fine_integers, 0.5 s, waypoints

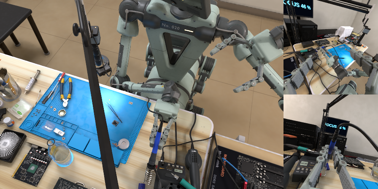R 582 68 143, 98 5 19, 5 -100 -1, 15. L 383 192 313, 67 -67 -34, -53 -74 41, 116. Camera 858 114 821, -52 -19 -83, -35 94 0
58197,6793,14272,-19758,-470,-23823,1453,38338,19219,31271,21055,-3540,12247,11599

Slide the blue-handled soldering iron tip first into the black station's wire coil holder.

58233,6788,14205,-19717,-458,-23731,3664,38353,19216,31265,21055,-3539,12243,11600
